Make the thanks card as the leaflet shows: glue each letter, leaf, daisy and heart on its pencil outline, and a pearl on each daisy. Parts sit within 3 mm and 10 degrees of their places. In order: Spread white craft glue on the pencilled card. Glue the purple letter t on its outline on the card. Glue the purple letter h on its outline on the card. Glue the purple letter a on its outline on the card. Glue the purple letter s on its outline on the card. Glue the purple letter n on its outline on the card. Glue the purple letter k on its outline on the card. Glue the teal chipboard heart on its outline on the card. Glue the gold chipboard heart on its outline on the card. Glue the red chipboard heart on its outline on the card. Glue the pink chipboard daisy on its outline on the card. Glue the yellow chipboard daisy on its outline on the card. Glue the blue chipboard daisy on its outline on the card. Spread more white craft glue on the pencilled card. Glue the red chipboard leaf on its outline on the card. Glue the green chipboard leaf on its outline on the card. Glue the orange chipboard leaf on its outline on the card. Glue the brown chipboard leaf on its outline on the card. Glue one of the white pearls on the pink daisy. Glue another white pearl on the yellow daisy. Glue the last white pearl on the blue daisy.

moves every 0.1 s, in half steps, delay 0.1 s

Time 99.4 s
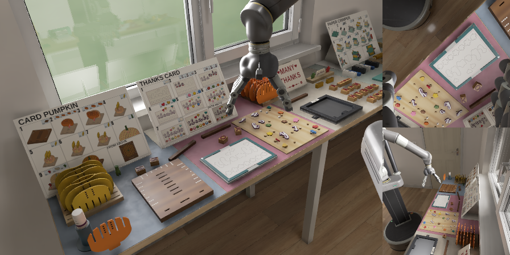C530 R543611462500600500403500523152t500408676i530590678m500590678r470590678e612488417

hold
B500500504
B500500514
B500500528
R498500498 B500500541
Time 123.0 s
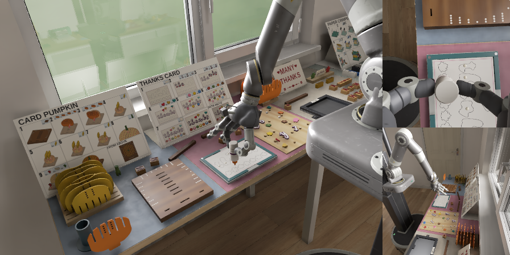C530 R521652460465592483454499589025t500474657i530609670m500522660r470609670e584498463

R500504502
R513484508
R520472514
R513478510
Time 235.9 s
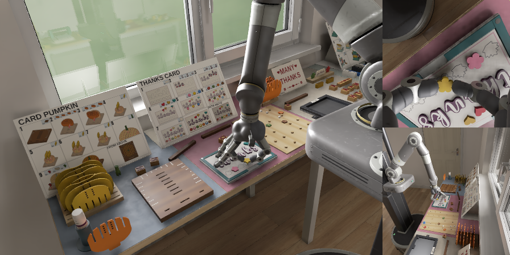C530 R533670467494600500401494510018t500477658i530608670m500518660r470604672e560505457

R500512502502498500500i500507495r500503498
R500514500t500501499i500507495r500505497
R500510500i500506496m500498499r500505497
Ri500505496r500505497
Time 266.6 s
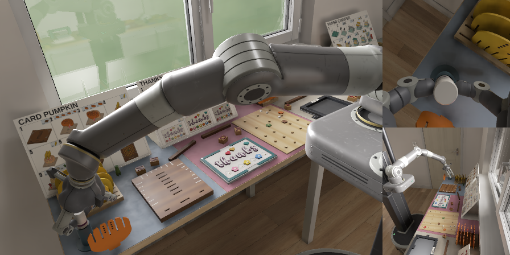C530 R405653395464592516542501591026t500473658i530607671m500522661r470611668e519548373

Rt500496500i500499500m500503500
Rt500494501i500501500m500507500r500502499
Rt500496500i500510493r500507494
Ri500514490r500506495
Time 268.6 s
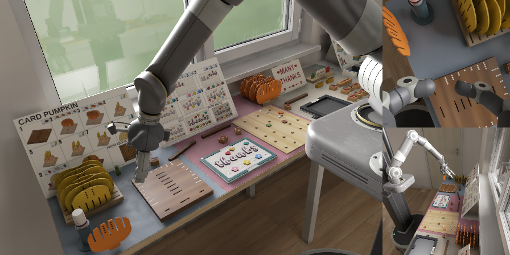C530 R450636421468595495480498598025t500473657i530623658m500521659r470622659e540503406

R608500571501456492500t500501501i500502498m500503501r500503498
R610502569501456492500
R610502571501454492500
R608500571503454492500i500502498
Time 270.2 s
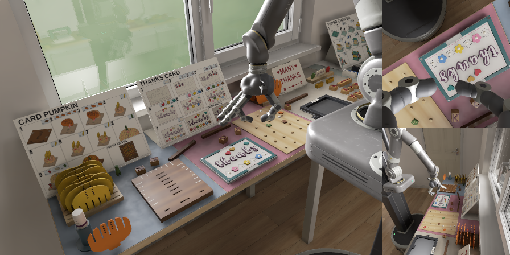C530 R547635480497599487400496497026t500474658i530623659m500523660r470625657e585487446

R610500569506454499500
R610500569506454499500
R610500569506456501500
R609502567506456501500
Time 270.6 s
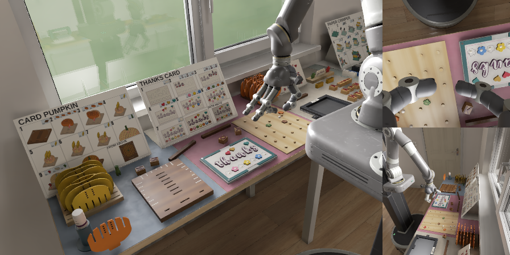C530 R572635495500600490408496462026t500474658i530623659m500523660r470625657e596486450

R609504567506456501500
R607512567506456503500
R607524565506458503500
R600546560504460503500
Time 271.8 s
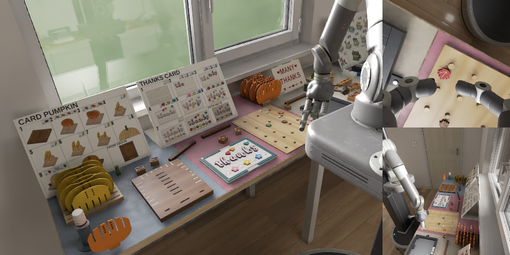C530 R615665521498600495447495415026t500474658i530623659m500523660r470625657e623509477

hold
hold
hold
R500512500
R500524500500502500500
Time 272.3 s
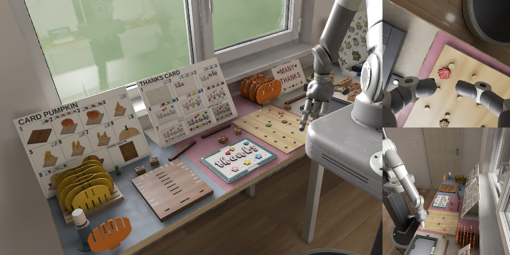C530 R615665521498600496447495415026t500474658i530623659m500523660r470625657e623509477

R500534500
R500534500
R498528500
R498518500
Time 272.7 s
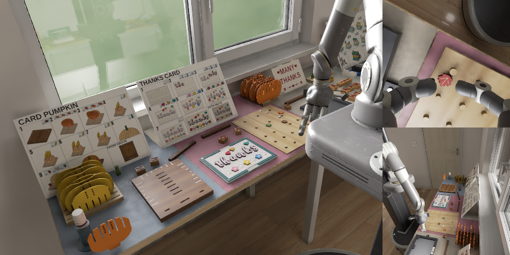C530 R616671521498600496446495416026t500474658i530623659m500523660r470625657e623514481

R500510500
hold
hold
Rt500504500i500502498m500496500
Rt500505500m500495500
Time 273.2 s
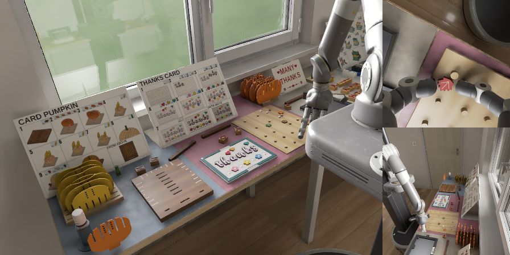C530 R615674521498600496446496416026t500475658i530623659m500523660r470625657e623515483

Rm500495500
R500500498500500500500t500504500m500495500
Rt500499500m500499500
Rt500500499i500501499m500497498r500498502
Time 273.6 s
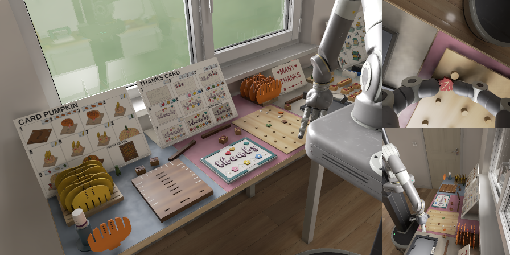C530 R615674521498600496446496416018t500478658i530622660m500519660r470625657e623515483

Rt500501498i500497503m500496497r500494506
Rt500503499i500494505m500495498r500492507
Rt500503499i500493505r500492507
Ri500494505r500492506
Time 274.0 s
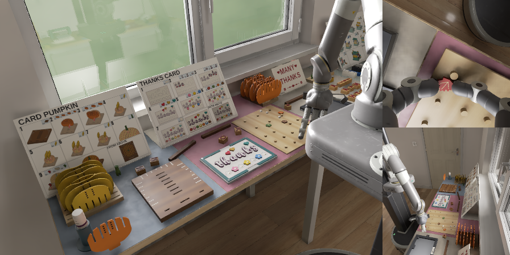C530 R615674521498600496446496416017t500477658i530619662m500518659r470620661e623515483

Ri500495504
Ri500494504r500495503
Ri500496502r500494504
R500492500i500499501r500493504
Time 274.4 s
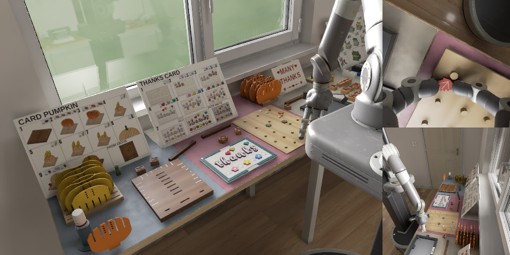C530 R615674521498600496446496416017t500478658i530612667m500518660r470613667e623515483

R500476500
R489458493500498500500m500496499r500495503
R469442480500496500500i500505496r500496502
R441444463500492500500
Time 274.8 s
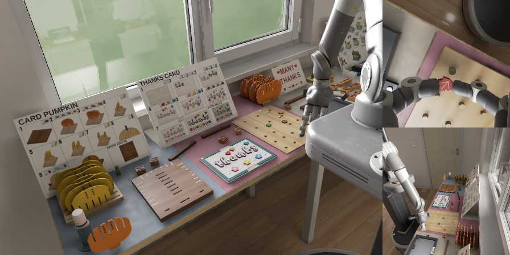C530 R615669521498600496447496415017t500478658i530609670m500518660r470606671e623511480

R412464443500486500500r500499501
R396482431500482500500
R390494427500482498500
R390498425500484500500e415484479
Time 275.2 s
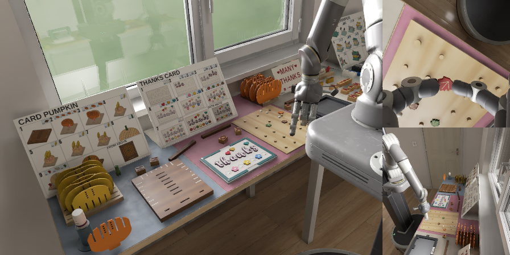C530 R600660511498600497454496411017t500478658i530607671m500518661r470604672e612501472

R390500425500484500500i500507495r500501499
R392500427500482500500
R392500427498482500500
R390500425498482500500
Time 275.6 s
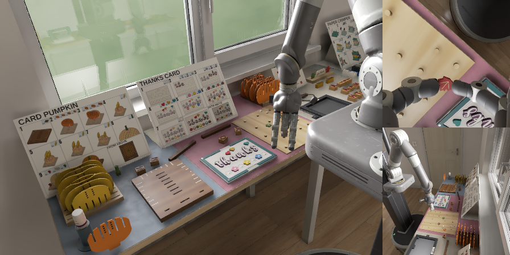C530 R573660493500600497467497406017t500478658i530608670m500518661r470604672e593498467

R390500425500482502500
R390500427500482502500
R392500427500482500500
R392500427500482500500
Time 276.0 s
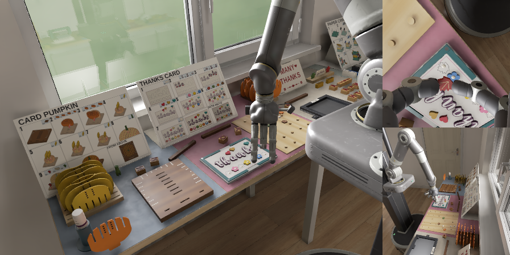C530 R548660477500600497481497402017t500478658i530609669m500518661r470605671e576498459

R390502425500482502500e428510455
R399512432500484502500e428518459
R414528442500486500500
R438540460498490500500
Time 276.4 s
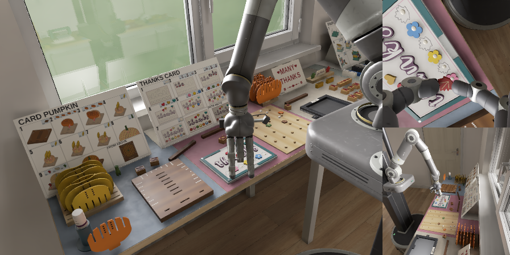C530 R524661461500600498494498400017t500478658i530609669m500518661r470605671e559500449

R469542480
R491532493500498502500
R498514500
hold
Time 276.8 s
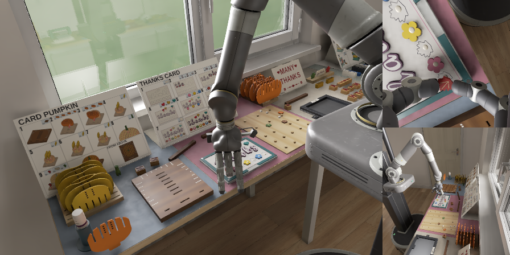C530 R516669455501600497498497400017t500478658i530609669m500518661r470605671e549508448

hold
R502500500
R502502500498500500500t500501499m500497498r500501499
R504506501492500501500i500506496r500502498
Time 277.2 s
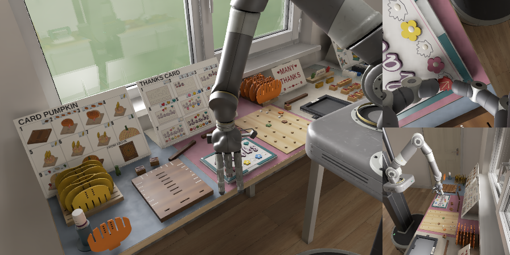C530 R515670455500600497499497400017t500478658i530609669m500518661r470605671e549508448

R504510501490502501500i500507495r500504497
R502514502m500498499r500505497
R500512498t500501500i500505496r500505497
Ri500504497m500499499r500505497
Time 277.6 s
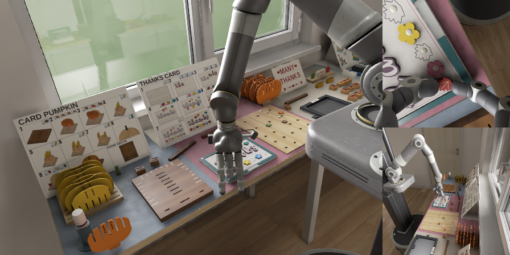C530 R516671456500600493498493400017t500477658i530613667m500518660r470607669e550511454

Rr500504498
Rr500503498
Ri500503498r500502499
Ri500501500m500499500r500500499
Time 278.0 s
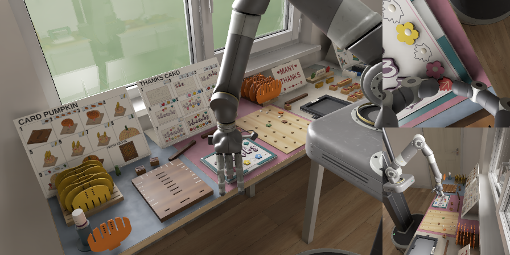C530 R516672455500600493498493400017t500478658i530618663m500518660r470614666e550511454

Rt500500499i500499501m500500501r500499501
Rt500498500m500502500r500499501
hold
hold
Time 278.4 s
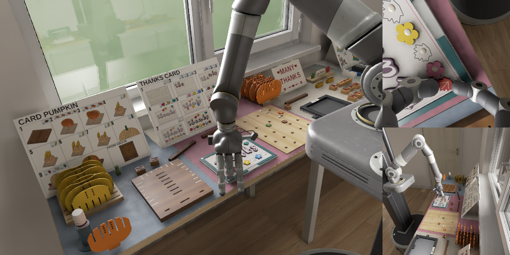C530 R516672455500600493498493400018t500477657i530618663m500518660r470614666e550511454

hold
R500492500t500498501
R500474500
R505456505498510500500t500498500i500502498m500503500r500504497
R514444514500530500500t500499500i500505496r500507494
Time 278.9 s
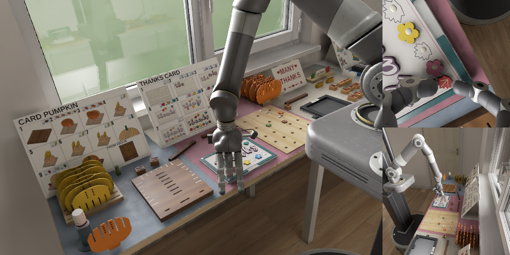C530 R516671455500600493498493400021t500476658i530617664m500520660r470613666e552509453

R521450522500554500500i500506495r500509493
R528472527500576500500i500506495r500507494
R532492532500586500500r500505496
R536498530500588498500i500502498r500502498
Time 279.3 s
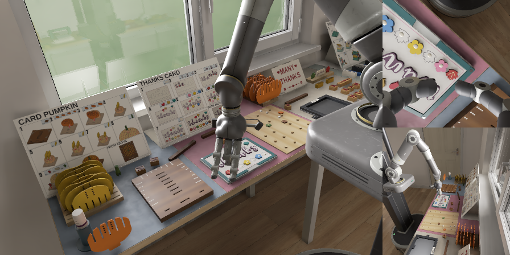C530 R520660460497600494460493409024t500475658i530623659m500523660r470623659e560501450

R538500529500590498500r500504497
R536500528500590500500r500503497
R536500528500588500500i500502498r500502498e500492488
R538500527500588500500i500503497
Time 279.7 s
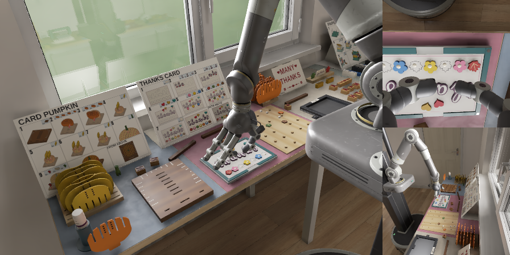C530 R528660466494600497410493456025t500475658i530622659m500523660r470624658e562499449

R536500528502588500500
R536500530500588498500
R534500532500588498500
R532500532500586500500i500504496
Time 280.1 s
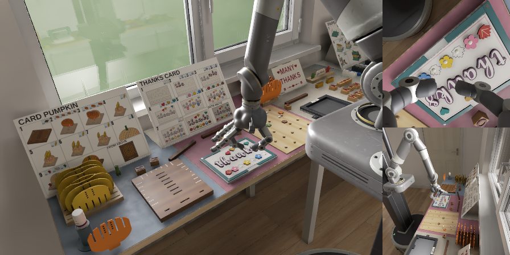C530 R536660473494600501403493524025t500475658i530622659m500523660r470625657e561498447

R532500532502588500500
R533500534500588498500
R529500535500588498500
R527500539500588500500e465514480
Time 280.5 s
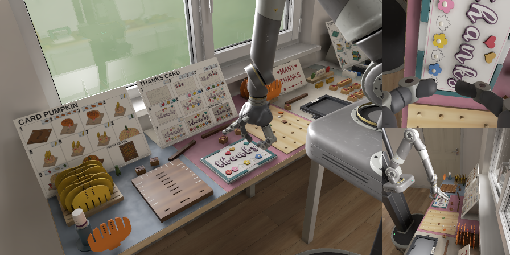C530 R543660479496600505434494575025t500475658i530622659m500523660r470625657e559498445

R527500541500588500500e461520481
R526500543500586498500e460524483
R524500545500586498500e456530487
R524500547502588500500
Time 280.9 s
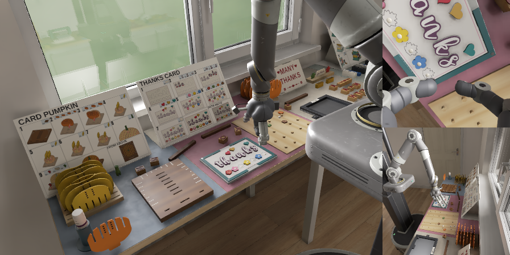C530 R550660489500600505505495600025t500475658i530622659m500523660r470625657e551502441

R522500550502588500500
R521500552500588500500
R519500552500588500500
R521500554500590500500
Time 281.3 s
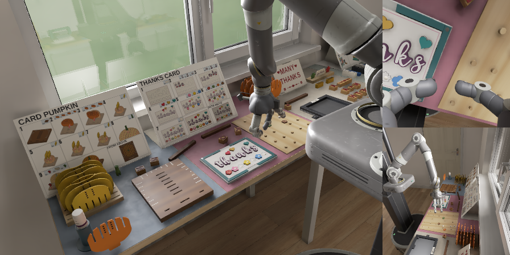C530 R555660500504600504568495574025t500475658i530622659m500523660r470625657e541511441

R521500554500588500500
R519502554500588500500
R519502556500588500500
R519500556500588500500e475562523
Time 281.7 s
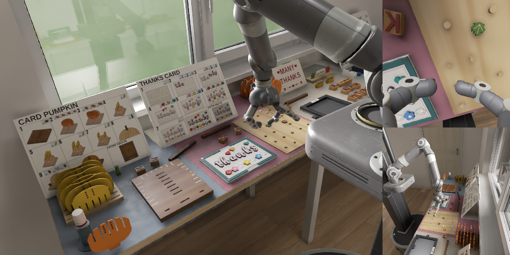C530 R559660512505600500599495513025t500475658i530622659m500523660r470625657e534522444

R521500554502588500500e481560525
R521500554502588500500e490554532
R520502550500586500500e494552535
R520504544500578500500e498548533
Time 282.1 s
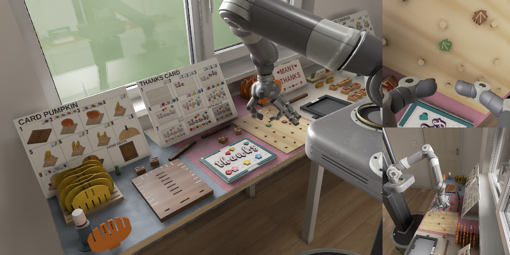C530 R564660524504600497585495447025t500475658i530622659m500523660r470625657e530535450

R516514534502562500500e499544526
R513528523502540502500e501540524
R507528511502522502500
R502514504
